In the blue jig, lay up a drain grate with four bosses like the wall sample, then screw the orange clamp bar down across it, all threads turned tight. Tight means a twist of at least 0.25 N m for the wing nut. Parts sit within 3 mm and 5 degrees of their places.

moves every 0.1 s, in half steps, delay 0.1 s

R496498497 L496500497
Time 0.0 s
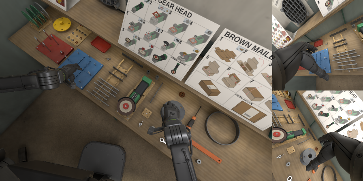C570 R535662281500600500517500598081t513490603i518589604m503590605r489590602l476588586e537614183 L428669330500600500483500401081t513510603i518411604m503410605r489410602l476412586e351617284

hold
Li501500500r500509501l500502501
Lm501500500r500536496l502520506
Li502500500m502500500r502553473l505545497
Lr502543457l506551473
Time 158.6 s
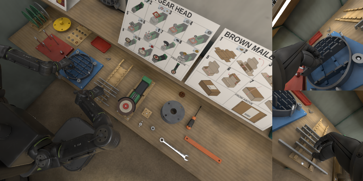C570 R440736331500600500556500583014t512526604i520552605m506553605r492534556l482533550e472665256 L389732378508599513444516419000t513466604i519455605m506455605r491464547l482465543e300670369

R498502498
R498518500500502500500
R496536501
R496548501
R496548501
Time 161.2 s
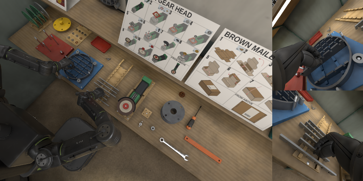C570 R440745332500600500557500582000t512534604i520545606m505545605r492534550l482533545e472671260 L389732378508599513444516419000t513466604i519455605m506455605r491464547l482465543e300670369

R498486498 L498506498502502498500
R498474498r500501499l500501499 L498514498503502494500
R498466498 L498522498
R498464498 L498526498
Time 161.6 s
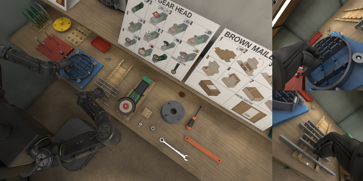C570 R440744332500600500557500582000t512534604i520545606m505545605r492534549l482534544e472670259 L389733378509599514443517419000t513466604i519455605m506455605r491464547l482465543e300671369

R498474498 L499528496
R498484498r500501499l500501499 L497528493e509512504
L496522491e506506503
L494514491
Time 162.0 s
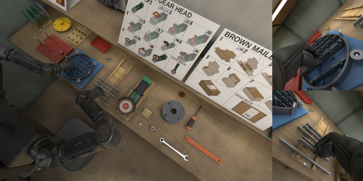C570 R440740332500600500557500582000t512534604i520545606m505545605r492535548l482535543e472668258 L389738378511598515444518419000t513466604i519455605m506455605r491464547l482465543e300674370

L495508493
L496506497
L498510500
R500498500 L500512500
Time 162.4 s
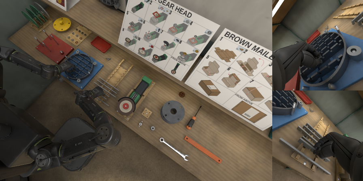C570 R440739332500600500557500582000t512534604i520545606m505545605r492535547l482535542e472668258 L388740377511598515444518419000t513466604i519455605m506455605r491464547l482465543e301675370

hold
L500504498
R498498498
hold
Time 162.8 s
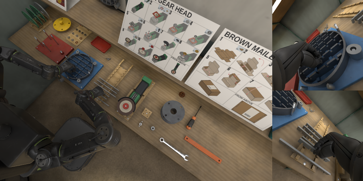C570 R440739332500600500557500582000t512534604i520545606m505545605r492535547l482535542e472668258 L388742377511598515444518419000t513466604i519455605m506455605r491464547l482465543e301676370

hold
R489486512502486500500 L498500498t502481491i498511495m499510495
R480474529502470500500 L498498498t501500500i500501500m500501500
R472468541502458500500 Lt500501500i500499500m500499500
R469472547502452500500e489486516 L499498496t500501500i500498500m500498500
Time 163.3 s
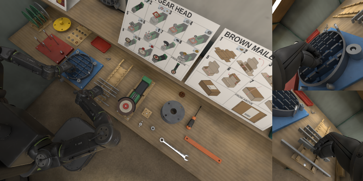C570 R438738333500600500552500585000t512534604i520545606m505545605r492535547l482535542e472667258 L388742377511598515444518419000t513468604i520455605m506455605r491464547l482465543e301676370

R468476549504450499500t506536477r499501500e491490517 L499496496t500501499i500498499m500498499
R468478549504448499500e488488520 Lt500502500i500497500m500497500
R466478548504448501500 L496494497t500505500i500494500m499494500r500501503l500501502
R466478548504448501500 L496492497m499495500
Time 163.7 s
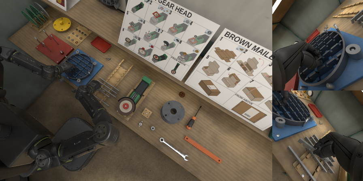C570 R434734341500600501528499596000t512534604i520545606m505545605r491536547l482535542e470665261 L388742377511598514444518419006t513470604i520451605m506451605r491464547l482465543e301676370

R466480548504448501500 L498480498i500497500r501502504l501502505
R466480548504448501500 L498466500r500501504l500500503
R468480549504448501500 L491454504r500500503l500500503
R468480549504450501500 L479448512r500499503
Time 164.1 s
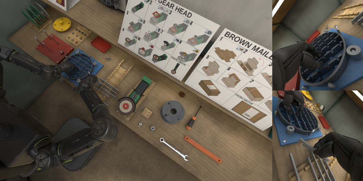C570 R428731349499600502499498600000t512534604i520545606m505545605r491536547l482535542e468664265 L388739377511598515444518419015t513474604i520447605m505447605r492466552l482467547e300675370

R466480548504450501500 L459450525r500500502e443482481
R466480548504448501500 L442454538l501500501e421490475
R466480548504448501500 L437462539r500500501e422498473
R466482548504448501500 L444470536r500500501e432506475
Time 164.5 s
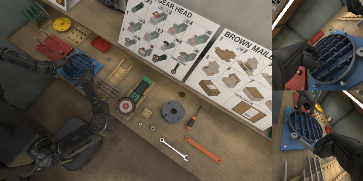C570 R423728357498600503472497596000t512534604i520545606m505545605r491536547l482535542e466666270 L383732380511598515444518419015t513474604i520447605m505447605r491466554l482466549e292672367

R466484548504448501500 L463482523l500501501e456506483
R468490549504448501500
R468494549506448503500 L493496503
R468500549504448503500
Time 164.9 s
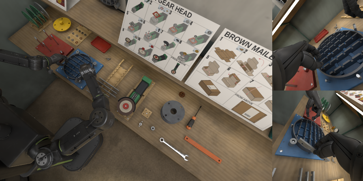C570 R418726366497600504446495584000t512534604i520545606m505545605r491536547l482535542e464673278 L376728385511598514444518419015t513474604i520447605m505447605r492466555l482467550e283673364

R467508546504448503500
R469518545504450503500
R475536534504462501500
R484550521504476501500e468542537
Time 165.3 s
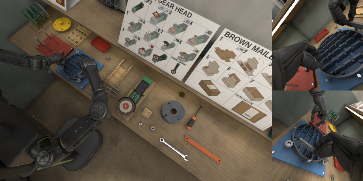C570 R412727374495600504425494565000t512534604i520545606m505545605r491536547l482535542e458682288 L375728386511598514444518419015t513474604i520447605m505447605r492466555l482467550e283673364

R492544509502488500500
hold
hold
hold
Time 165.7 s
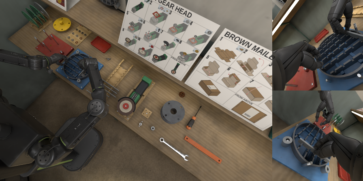C570 R410734377494600504418493557000t512534604i520545606m505545605r491536547l482535542e454687292 L375728386511598514444518419015t513474604i520447605m505447605r492466555l482467550e283673363

hold
R499508496501504496500
R499516496499506494500
R503518493499506496500
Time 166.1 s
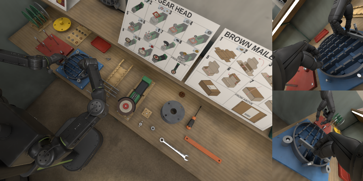C570 R410735377495600504418493557000t512534604i520545606m505545605r491536547l482535542e454688292 L375728386511598514444518419015t513474604i520447605m505447605r492466555l482467550e283673363

R506516491i494478487m498481488
R508512491
R505510493
R503510496
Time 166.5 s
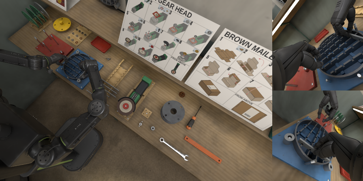C570 R411738376496600504420495559000t512534604i520544605m505545605r491536547l482535542e455688292 L375728386511598514444518419015t513474604i520447605m505447605r492466555l482467550e283673363

R501512496
R501516496
R501518496
hold
